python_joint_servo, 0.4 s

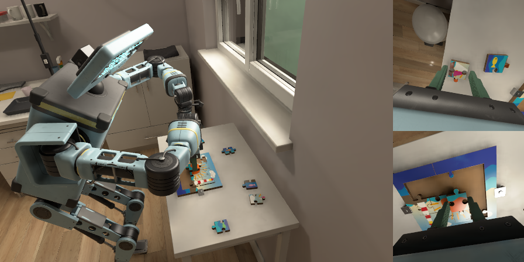R joints 118 21 -91 102 84 -89 -108, 473 -48 31, -1 -3 -100, -17 98 -3, 43. L joints 128 52 -106 119 -93 78 -102, 452 228 25, 0 -1 -100, 19 -98 1, 51. Torso joints 312. Base. Camera 522 -898 743, -2 84 -54, 99 -4 -9
right.servo_j([2.054, 0.361, -1.595, 1.781, 1.472, -1.561, -1.890])
right.gripper.move(0.043)
left.servo_j([2.234, 0.901, -1.842, 2.079, -1.626, 1.360, -1.776])
left.gripper.move(0.051)
torso.move(0.312)
base.move(0.000, 0.000, 0.000)

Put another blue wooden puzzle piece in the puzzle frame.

right.servo_j([2.040, 0.374, -1.599, 1.799, 1.448, -1.537, -1.884])
right.gripper.move(0.035)
left.servo_j([2.221, 0.898, -1.846, 2.075, -1.640, 1.350, -1.774])
